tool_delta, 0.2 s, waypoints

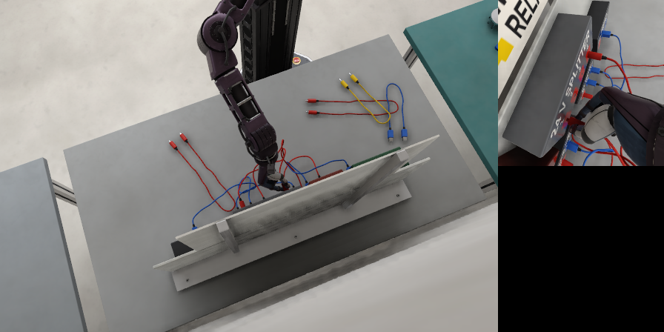R 81 1053 268, 75 59 -30, -66 70 -26, 3, tips 14 28 104, 13 48 106, 5 38 52, -9 36 47, -18 35 43. Base. Camera 2058, -2 95 30, 100 2 0

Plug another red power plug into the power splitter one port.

R502499502500500500497t504522491i505476488m500500500r500500500l500500500 B500500500
